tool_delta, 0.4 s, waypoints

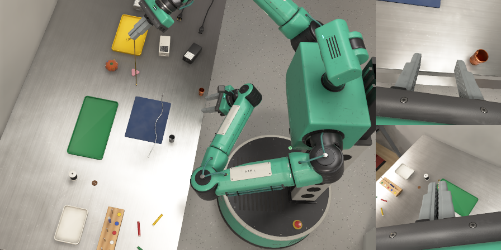R -82 1166 898, -69 58 -43, -53 0 85, 3. L 193 1630 925, -69 70 19, 26 0 96, 49. Camera 1686, 6 89 45, 100 -7 0

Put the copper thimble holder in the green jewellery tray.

R500500499500500500504 L497559513481501518497
